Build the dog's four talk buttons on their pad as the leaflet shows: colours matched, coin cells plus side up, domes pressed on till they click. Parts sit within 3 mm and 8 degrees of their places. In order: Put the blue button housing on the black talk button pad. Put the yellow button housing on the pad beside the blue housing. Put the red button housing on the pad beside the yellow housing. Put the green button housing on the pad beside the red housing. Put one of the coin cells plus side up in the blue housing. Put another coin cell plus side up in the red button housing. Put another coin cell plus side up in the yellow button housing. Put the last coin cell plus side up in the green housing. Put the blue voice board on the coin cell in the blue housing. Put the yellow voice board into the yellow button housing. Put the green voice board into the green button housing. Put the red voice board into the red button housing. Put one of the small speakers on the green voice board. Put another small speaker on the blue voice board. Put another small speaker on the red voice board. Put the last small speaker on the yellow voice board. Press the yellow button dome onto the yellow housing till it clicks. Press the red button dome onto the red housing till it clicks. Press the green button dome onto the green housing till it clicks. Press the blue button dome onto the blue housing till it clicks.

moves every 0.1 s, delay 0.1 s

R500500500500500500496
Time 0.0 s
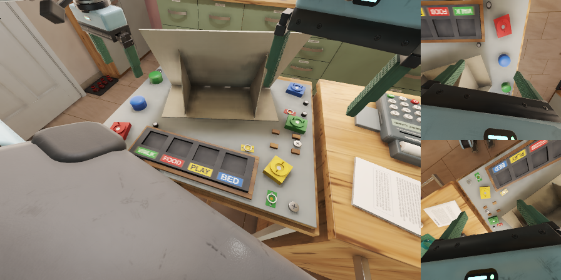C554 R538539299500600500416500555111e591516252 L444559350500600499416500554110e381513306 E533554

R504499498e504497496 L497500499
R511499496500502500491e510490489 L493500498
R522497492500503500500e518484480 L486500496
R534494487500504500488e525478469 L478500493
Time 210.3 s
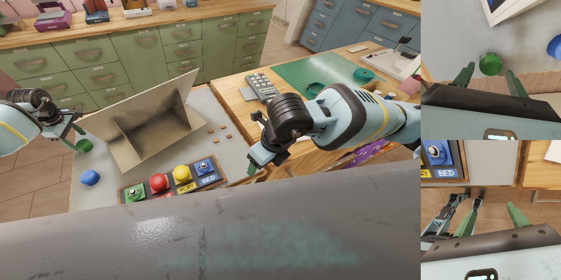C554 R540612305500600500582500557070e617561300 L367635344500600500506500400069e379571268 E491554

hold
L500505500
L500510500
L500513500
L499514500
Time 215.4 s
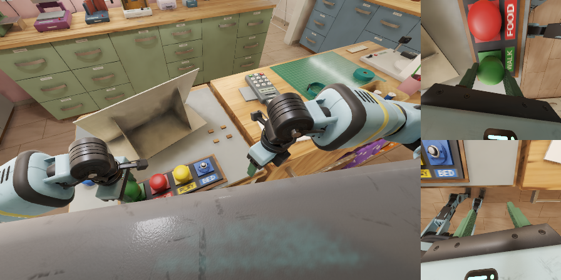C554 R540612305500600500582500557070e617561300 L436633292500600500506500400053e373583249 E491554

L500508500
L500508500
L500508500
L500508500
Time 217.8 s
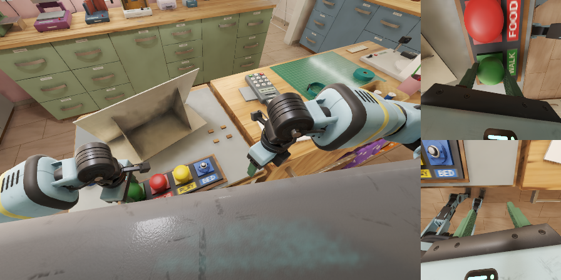C554 R540612305500600500582500557070e617561300 L436637292500600500506500400062e373584248 E491554

hold
L500499500
L500494499
L499488499
L494479500500502500500
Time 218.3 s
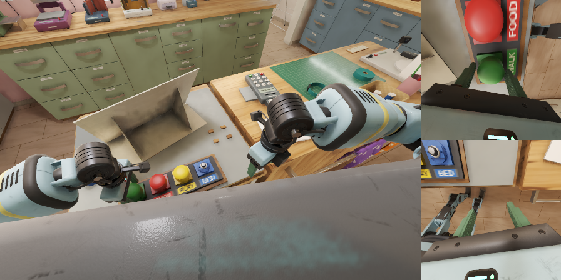C554 R540612305500600500582500557070e617561300 L436635292500600500506500400063e373583248 E491554

L486473499500505500503
L472477498500507500500
L459485498499507500500
L453492500500507500500
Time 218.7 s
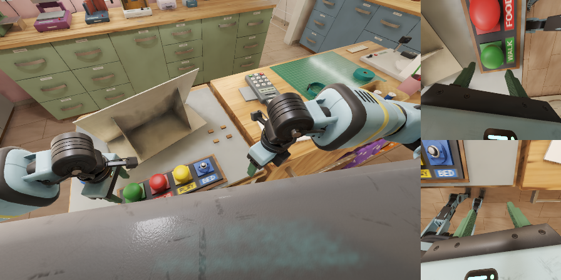C554 R540612305500600500582500557070e617561300 L427625291500600500498500400066e366573242 E491554

L451497504500508500503
L453500511500508500500
L456501519500508500500
L459503525500508501500
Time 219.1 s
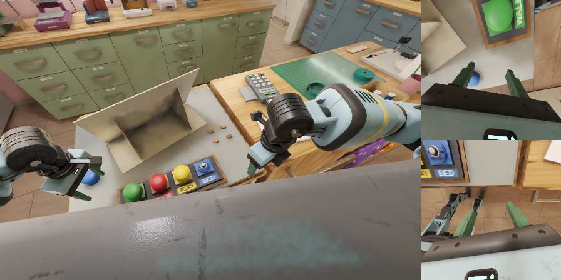C554 R540612305500600500582500557070e617561301 L406624295500600500486500401069e361564232 E491554

L462506527500507501500
L469514525500507500500
L477521520500506500500
L488522511500504501500e503505507
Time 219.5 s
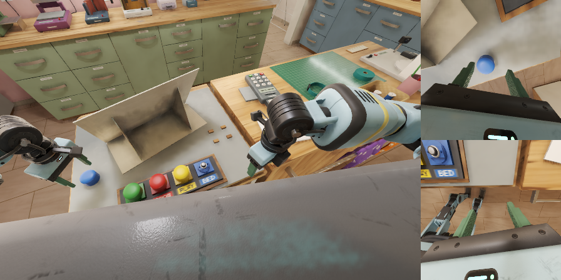C554 R540612305500600500582500557070e617561300 L391628306501600500475500403069e362566235 E491554

L496519504501503501500
L499512501
L500506500
L500502500
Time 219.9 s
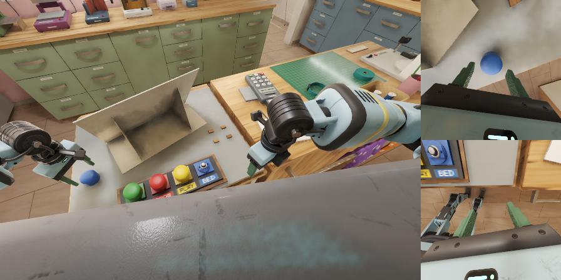C554 R540612305500600500582500557070e617561300 L389635308500600500472500404069e362567236 E491554

hold
hold
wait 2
L501504500
L501509499
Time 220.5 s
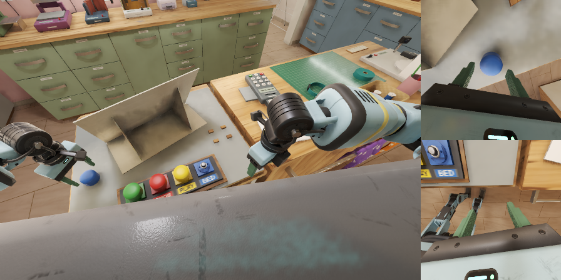C554 R540612305500600500582500557070e617561300 L389635308500600500472500404069e362568236 E491554

L501514499
L500515499
L500513500
L500510500
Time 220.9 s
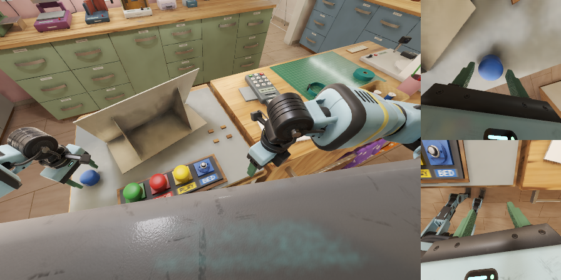C554 R540612305500600500582500557070e617561300 L389641307500600500472500404069e363570237 E491554

L500506500
L500503500
hold
hold
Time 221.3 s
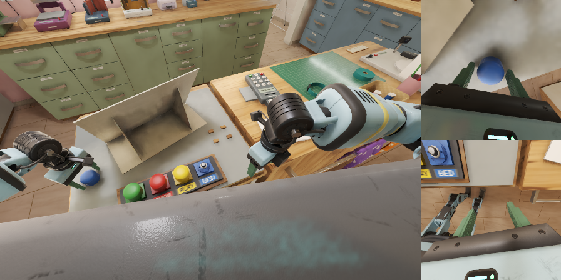C554 R540612305500600500582500557070e617561300 L389644307500600500472500404069e363571237 E491554

L500500500500500500474
hold
hold
hold
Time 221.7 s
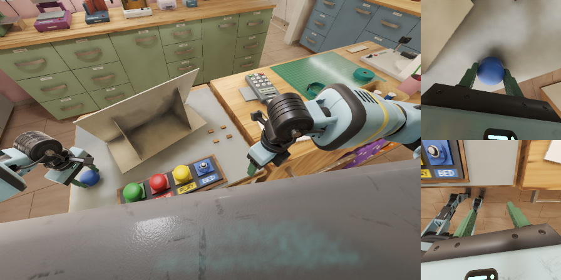C554 R540612305500600500582500557070e617561300 L389644307500600500472500404053e363571237 E491554

hold
hold
L500493500
L500484499
L500473494
